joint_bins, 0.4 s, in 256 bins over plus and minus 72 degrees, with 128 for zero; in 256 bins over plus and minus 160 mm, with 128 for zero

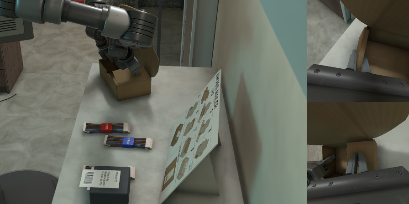R joints 78 30 -117 109 -24 -40 -38, 531 -97 109, 49 36 -79, 17 -93 -32, 6. L joints 74 11 -119 92 -51 -45 -14, 533 97 30, 48 -1 -88, -1 -100 0, 9. Torso joints 825. Base. Camera -102 -1604 1010, 36 76 -54, 91 -41 3

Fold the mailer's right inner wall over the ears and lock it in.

133 108 131 123 80 119 174 62 128 128 128 128 127 128 129 0 128 128 128 128
